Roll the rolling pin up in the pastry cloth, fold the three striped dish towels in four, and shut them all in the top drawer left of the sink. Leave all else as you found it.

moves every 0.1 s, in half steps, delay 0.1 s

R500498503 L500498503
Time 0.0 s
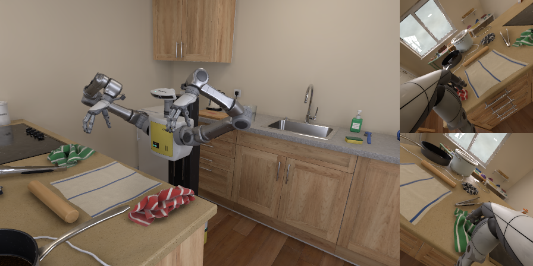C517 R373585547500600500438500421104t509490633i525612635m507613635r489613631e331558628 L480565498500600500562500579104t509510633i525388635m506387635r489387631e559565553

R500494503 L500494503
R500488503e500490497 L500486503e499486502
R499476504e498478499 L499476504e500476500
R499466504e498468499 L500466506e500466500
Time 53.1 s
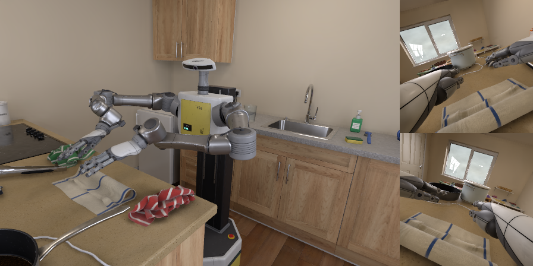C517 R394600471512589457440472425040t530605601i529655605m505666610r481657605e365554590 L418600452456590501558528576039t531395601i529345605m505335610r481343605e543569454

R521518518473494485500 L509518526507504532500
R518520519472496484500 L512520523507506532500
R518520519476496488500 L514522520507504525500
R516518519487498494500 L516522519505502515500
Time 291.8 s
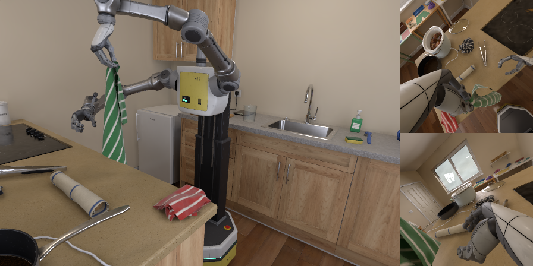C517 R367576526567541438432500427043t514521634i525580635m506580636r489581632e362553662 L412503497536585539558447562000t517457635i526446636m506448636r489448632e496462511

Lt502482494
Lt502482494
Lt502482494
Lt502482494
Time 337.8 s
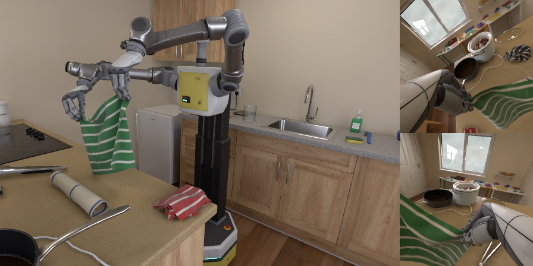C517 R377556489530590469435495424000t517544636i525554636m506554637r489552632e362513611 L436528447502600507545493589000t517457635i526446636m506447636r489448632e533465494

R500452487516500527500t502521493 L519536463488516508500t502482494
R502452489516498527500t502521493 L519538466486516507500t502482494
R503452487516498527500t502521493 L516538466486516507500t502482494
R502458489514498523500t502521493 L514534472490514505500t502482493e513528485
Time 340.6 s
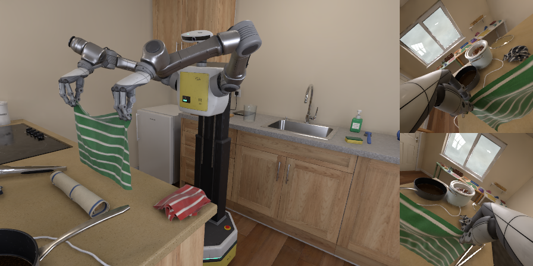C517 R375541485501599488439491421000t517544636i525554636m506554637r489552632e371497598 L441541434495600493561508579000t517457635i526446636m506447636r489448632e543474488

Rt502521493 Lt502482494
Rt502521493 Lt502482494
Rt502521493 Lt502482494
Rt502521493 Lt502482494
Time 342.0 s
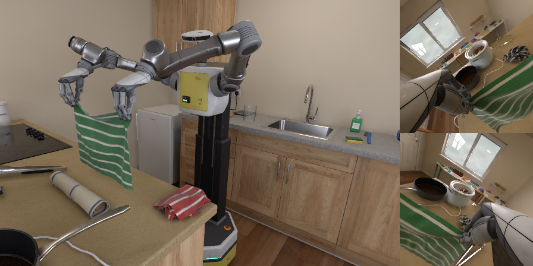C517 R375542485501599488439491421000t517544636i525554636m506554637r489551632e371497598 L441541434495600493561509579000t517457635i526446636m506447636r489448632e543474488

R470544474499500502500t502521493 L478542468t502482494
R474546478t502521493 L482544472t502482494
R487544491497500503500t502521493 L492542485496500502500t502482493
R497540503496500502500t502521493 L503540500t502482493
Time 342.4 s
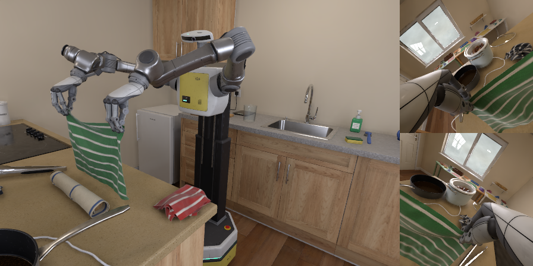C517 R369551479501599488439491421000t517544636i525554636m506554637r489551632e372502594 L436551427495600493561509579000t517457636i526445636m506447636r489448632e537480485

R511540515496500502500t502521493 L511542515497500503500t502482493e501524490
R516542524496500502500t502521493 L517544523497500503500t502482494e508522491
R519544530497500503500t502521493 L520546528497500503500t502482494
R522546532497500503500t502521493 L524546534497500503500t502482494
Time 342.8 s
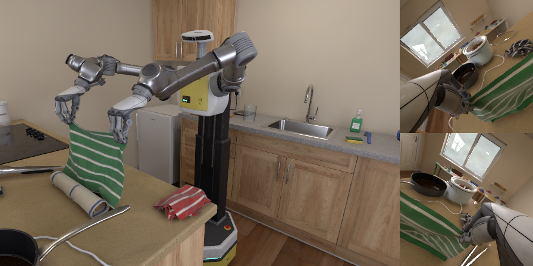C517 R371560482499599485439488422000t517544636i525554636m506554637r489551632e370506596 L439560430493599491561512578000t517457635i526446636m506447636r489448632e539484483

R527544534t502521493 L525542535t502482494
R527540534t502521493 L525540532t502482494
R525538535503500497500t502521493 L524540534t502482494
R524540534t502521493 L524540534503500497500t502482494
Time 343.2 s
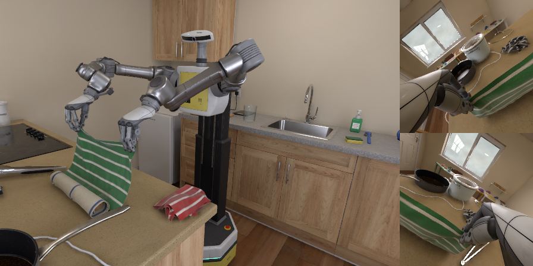C517 R376570489498599484439486422000t517544636i525554636m506554637r489551632e367509600 L444569436492599489561513578000t517457635i526446636m506447636r489448632e545490481

R524538534504500498500t502521493 L524538534t502482494
R525536535504500498500t502521493 L525538535504500498500t502482493e508514497
R527536536504500498500t502521493 L527536536504500498500t502482493
R528536538504500495500t502521493 L528534538504500498500t502482493
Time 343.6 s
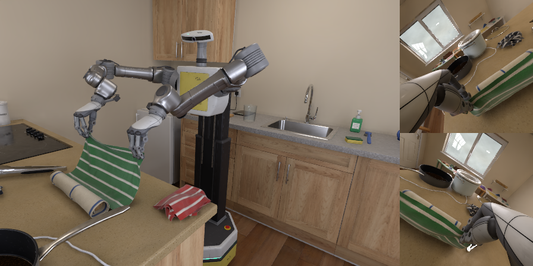C517 R381578496500599486439489422000t517544636i525554636m506554637r489551632e366512603 L449578443493599491561511579000t517457635i526446636m506447636r489448632e549494480

R527532536t502521493 L527534536504500498500t502482494
R527532536504500498500t502521493 L527532536503500497500t502482494
R527530536505500497500t502521493 L527532536504500495500t502482494
R527530536507500495500t502521493 L527530536507500495500t502482494
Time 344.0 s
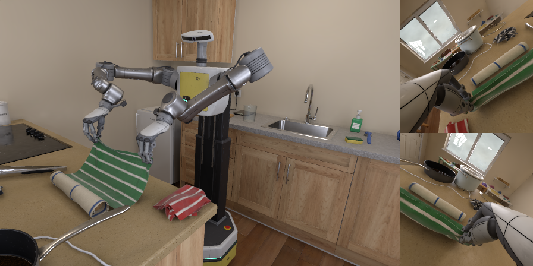C517 R387586503502599489438492422000t517544636i525554636m506554637r489551632e364514605 L455585451495600493561508579000t517457635i526446636m506447636r489448632e553497479

R528530540508500494500t502521493 L530530539508500494500t502482494e503504500
R532532543508500494500t502521493 L532530543508500494500t502482494e503504500
R533530544508500494500t502521493 L530530545508500494500t502482494e504508498
R532530543508498494500t502521493 L532530543509500492500t502482493e504508498
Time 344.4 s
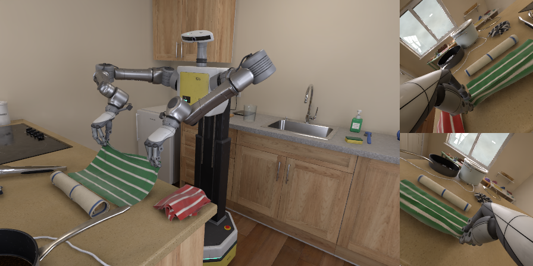C517 R394593512506600494438499421000t517544636i525554636m506554637r489551632e363517607 L461593459499600499561501579000t517457635i526446636m506447636r489448632e556499479

R530526539509500492500t502521493 L530526539509502492500t502482493e503506500
R525524535511500494500t502521493 L525522535508502494500t502482493e500504500
R517514526510500495500t502521493 L517514526508500494500t502482494
R511508515508500494500t502521493 L510508516509500492500t502482494
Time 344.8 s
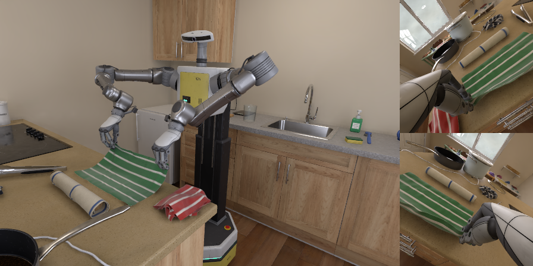C517 R400599519511599500438507421000t517544636i525555636m506554637r489551632e363520609 L467598467504600505561494579000t517457635i526446636m506447636r489448632e558500479

R502494504509500492500t502521493 L502496504509500492500t502482494
R492482493508500494500t502521493 L492480493508500494500t502482494
R486474485508500494500t502521493 L486474485507500495500t502482494
R484476481508500494500t502521493 L484474481507500495500t502482494
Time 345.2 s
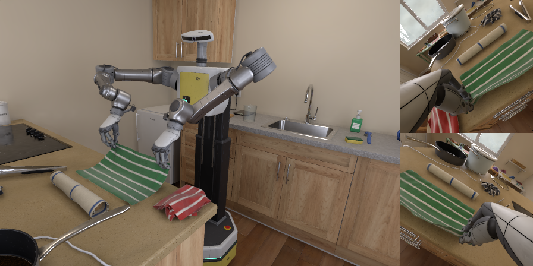C517 R400597519515599506439514422000t517544636i525555636m506554637r489551632e363519608 L467597467509599511561486578000t517457635i526446636m506447636r489448632e556497480

R483480477508500494500t502521493 L483480477508500494500t502482494
R480486475508500494500t502521493 L478486473508500494500t502482493
R475492471508500494500t502521493 L475490471507500492500t502482493
R472494468505500494500t502521493 L473492466507500492500t502483493e443486501
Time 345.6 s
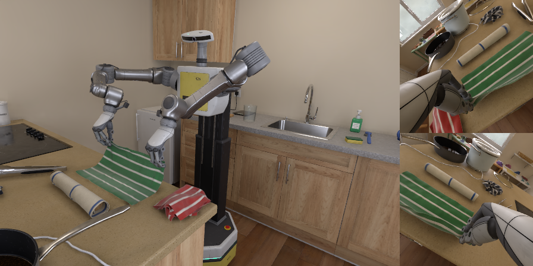C517 R396594514520597513440522423000t517544636i525555636m506554637r489551632e364518605 L463593461513598518560478577000t517457635i526446636m506447636r489448632e550492481

R481496476504500495500t502521493 L480494477504500495500t502482494
Rt502521493 L491496492501500498500t502482494
Rt502521493 Lt502482494
Rt502521493 Lt502482494
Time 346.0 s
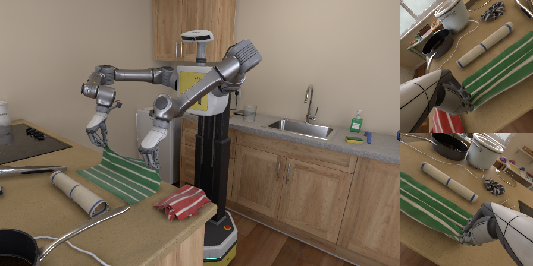C517 R392593510523596516440527424000t517544636i525555636m506554637r489551632e366519602 L459593457516596521559474576000t517457635i526446636m506447636r489448632e543490481

Rt502521493 Lt502482494
Rt502521493 Lt502482494
R499500502t502521493 Lt502482494
R499500502t502521493 Lt502482494
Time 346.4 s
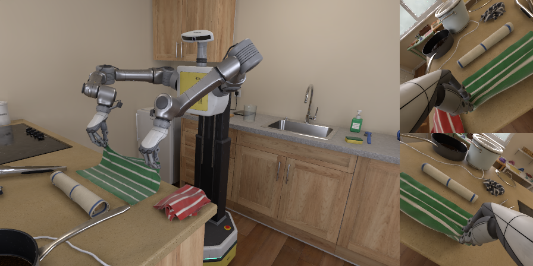C517 R392593510523596515440526424000t517544636i525555636m506554637r489551632e366519602 L460593457516597520559474576000t517457635i526446636m506447636r489448632e543490481

Rt502521493 L500500503t502482494
Rt502521493 Lt502482493
Rt502521493 Lt502482493
Rt502521493 Lt502483493
Rt502521493 Lt502482494
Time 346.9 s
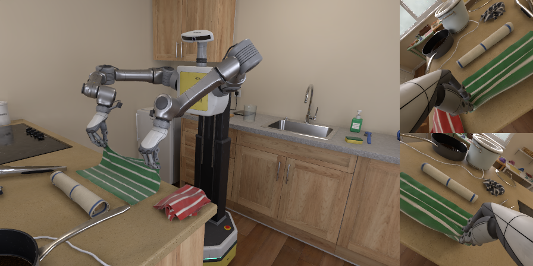C517 R392593510523596515440526424000t517544636i525555636m506554637r489551632e366519602 L460593457516597520559474576000t517457635i526446636m506448636r489448632e543490481

R497492497499500502500t502521493 L498492499499500502500t502482494
R489472485493500505500t502521493 L491472487493500505500t502482494
R481454476488500508500t502521493 L481454476488500508500t502482494
R478448473485500511500t502521493 L478448473485500511500t502482494
R477450475487500512500t502521493 L478448473485500511500t502482494
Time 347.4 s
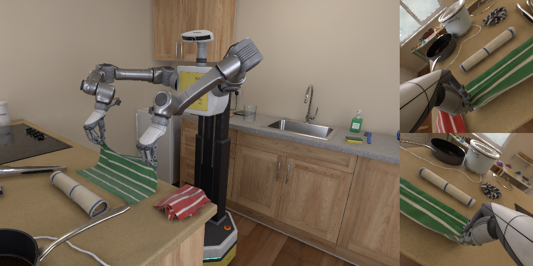C517 R390588506520597511440521423000t517544636i525555636m506554637r489551632e366517602 L457588454513598516560479577000t517457635i526446636m506447636r489448632e544489481

R478450473485500511500t502521493 L480450472485500511500t502482494e497492503
R478452473485500511500t502521493 L480452472485500511500t502482494e495492503
R478452473485500511500t503521493 L478452473487500512500t502482494
R478450473485500511500t503521493 L477450475488500511500t502482494
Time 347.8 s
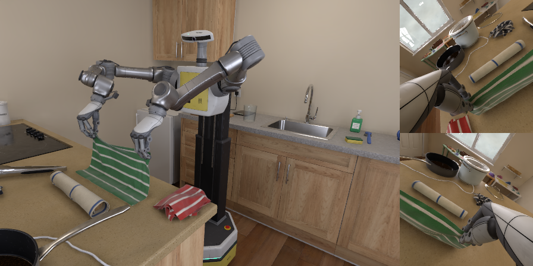C517 R384578500511599501438508422000t517544636i525554636m506554636r489551632e366512602 L452578447505600505561493579000t517457635i526446636m506447636r489448632e545487482

R480450472489500509500t503521493 L478450473489500509500t502482493
R480450472492500506500t503521493 L477450472491500508500t502482493
R477450472492500506500t503521493 L477450472492500506500t502482493
R477450472492500506500t503521493 L478450473490500505500t502482494e478488504
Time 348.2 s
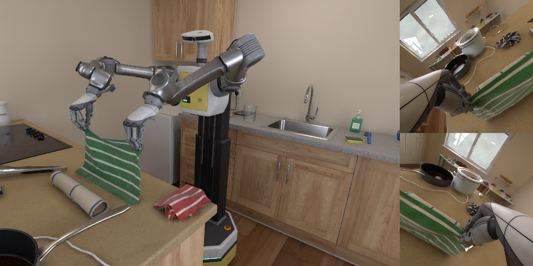C517 R379568493505600493438497421000t517544636i525554636m506554636r489551632e367508601 L447567440498600498561503579000t517457635i526446636m506447636r489448632e545485483

R478450473492500506500t503521493 L478450473490500505500t502482494e478488504
R480454475492500506500t503521493 L480454475492500506500t502482494e479492503
R481460476492500506500t503521493 L481460476492500506500t502482494
R483466477492500506500t503521493 L481464476493500505500t502482494
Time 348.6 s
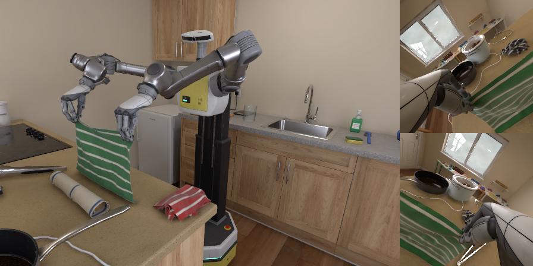C517 R374558486501599488439491422000t517544636i525554636m506554636r489551632e369504598 L441558434494600492561510578000t517457635i526446636m506447636r489448632e543482484

R481472479t503521493 L481470479t502482494
R483476480t503521493 L483476480t502482494
R483480483t503521493 L484480481t502482494
R486484485t503521493 L486484485t502482494
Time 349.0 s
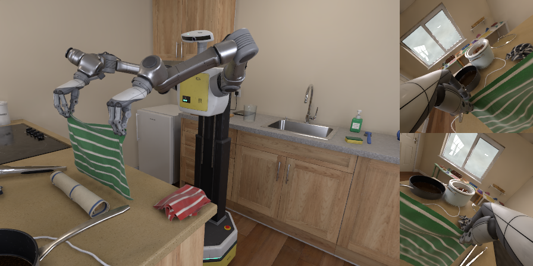C517 R370552481498599485439487422000t517544636i525554636m506554636r489551632e371503595 L437552428492599490561513578000t517457636i526446636m506447636r489448632e539481484

R492490493t503521493 Lt502482493
R500494500t503521493 L500494500t502482493
Rt503521493 Lt502482493
Rt503521493 L502496504499498502500t502482494
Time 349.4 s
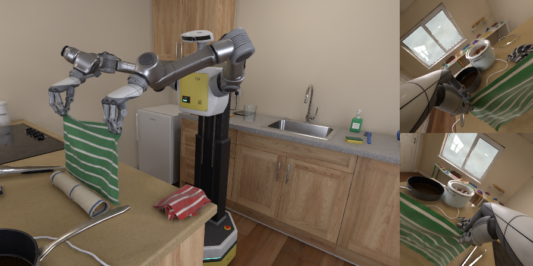C517 R367550478498599484439487422000t517544636i525554636m506554636r489551632e372503594 L435550426492599490561513578000t517457635i526446636m506448636r489448632e537481485

Rt503521493 Lt502482494
Rt503521493 Lt502482494
Rt503521493 Lt502482494
Rt503521493 Lt502482494
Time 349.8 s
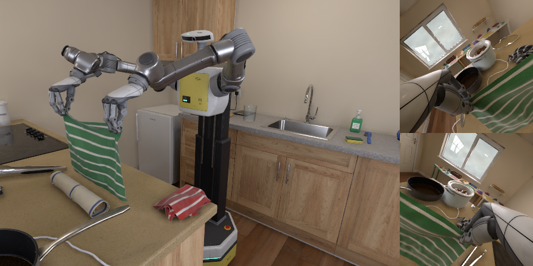C517 R368550478498599484439486422000t517544636i525554636m506554636r489551632e372503594 L435549426491599489560514579000t517457635i526446636m506448636r489448632e537481485

Rt503521493 Lt502482494
R503496505t503521493 Lt502482494
Rt503521493 Lt502482494
Rt503521493 L503498503t502482494
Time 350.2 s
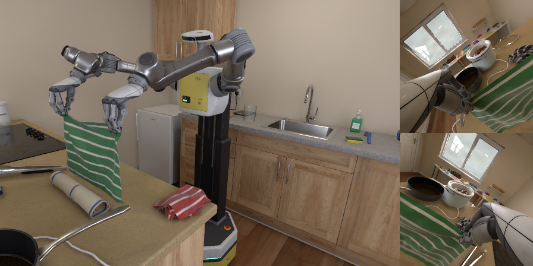C517 R368550478498599484439486422000t517544636i525554636m506554636r489551632e372503594 L435550426491599489560514579000t517457636i526446636m506447636r489448632e537481485

Rt503521493 Lt502482493
Rt503521493 L502498504t502482493
Rt503521493 Lt502482493
Rt503521493 Lt502482494
